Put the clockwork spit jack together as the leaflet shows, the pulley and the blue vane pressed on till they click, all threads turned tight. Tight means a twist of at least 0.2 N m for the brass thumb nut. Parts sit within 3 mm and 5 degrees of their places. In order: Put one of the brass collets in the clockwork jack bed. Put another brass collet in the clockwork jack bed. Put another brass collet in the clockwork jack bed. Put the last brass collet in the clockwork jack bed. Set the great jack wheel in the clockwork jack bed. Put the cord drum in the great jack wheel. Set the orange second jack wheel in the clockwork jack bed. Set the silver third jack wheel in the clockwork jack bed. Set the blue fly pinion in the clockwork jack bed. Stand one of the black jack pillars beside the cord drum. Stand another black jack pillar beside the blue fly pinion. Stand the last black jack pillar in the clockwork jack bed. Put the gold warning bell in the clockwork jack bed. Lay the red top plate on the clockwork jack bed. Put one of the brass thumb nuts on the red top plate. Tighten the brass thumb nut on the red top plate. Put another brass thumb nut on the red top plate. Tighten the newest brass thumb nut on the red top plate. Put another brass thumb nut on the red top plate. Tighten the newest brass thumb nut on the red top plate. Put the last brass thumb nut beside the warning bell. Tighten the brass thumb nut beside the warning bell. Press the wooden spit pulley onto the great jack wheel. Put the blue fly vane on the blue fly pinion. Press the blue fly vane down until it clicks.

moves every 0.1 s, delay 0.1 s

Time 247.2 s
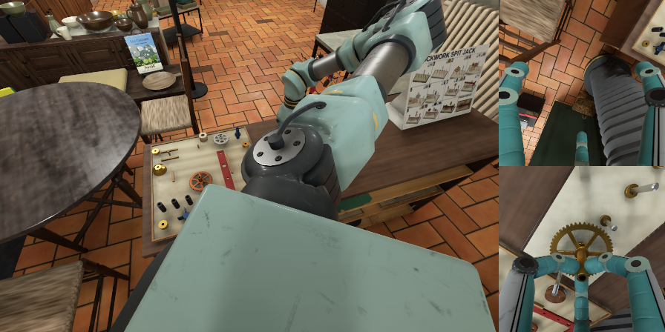C553 R536642393500600500548500412008t500488632i511506632m489506632e572536353 L384569258500600500534500594142t500582647i571459647m429459647e391517187 E429553

R501508498
hold
R501499498
hold
hold
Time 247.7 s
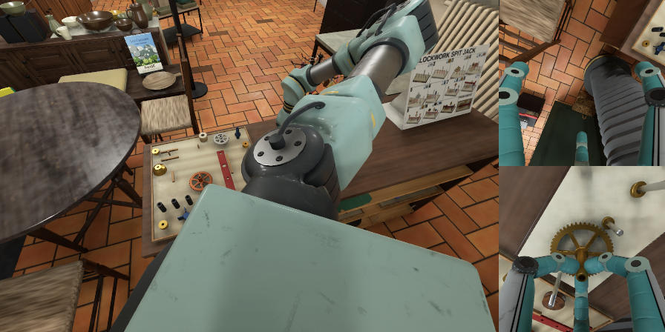C553 R536646393500600500548500412008t500488632i510506632m489505632e571538354 L384569258500600500534500594142t500582647i571459647m429459647e391517187 E429553

Rt500506496i491494493m510496493
Rt500502499i497498498m503498498
Rt500499500i501500500m499500500
Rt500498500i502501500m498501500
Rt500497500i503502500m497502500
Rt500496500i503502500m497503500
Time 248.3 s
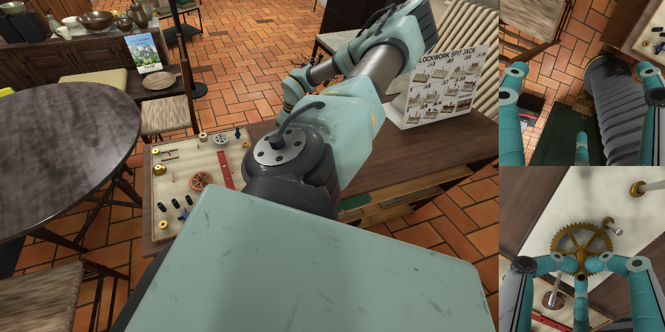C553 R536646393500600500548500412011t500486633i512506633m488506632e571538354 L384569258500600500534500594142t500582647i571459647m429459647e391517187 E429553

Rt500488500i510506500m490506500
Rt500486500i512507500m488508500
hold
Ri506504500
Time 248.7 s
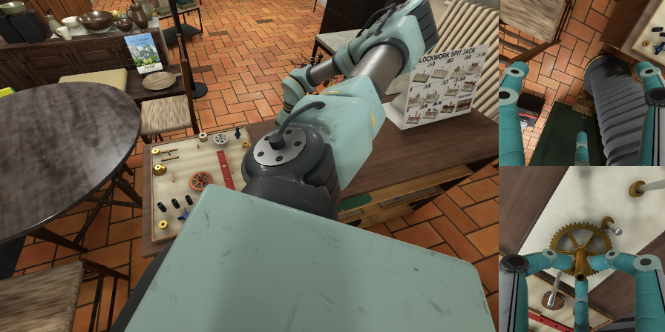C553 R536646393500600500548500412031t500475633i520511633m480511632e571538354 L384569258500600500534500594142t500582647i571459647m429459647e391517187 E429553

hold
hold
R500496499
R500485499
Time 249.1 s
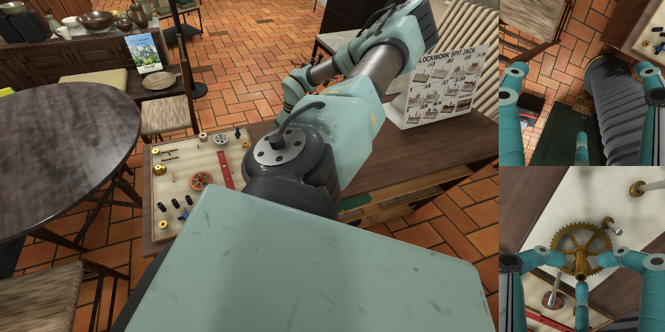C553 R536646393500600500548500412044t500470633i526515633m474515632e571538354 L384569258500600500534500594142t500582647i571459647m429459647e391517188 E429553

R500473499
R496466500500498500500
R490466500500495500500
R479475502500493500500e495496503
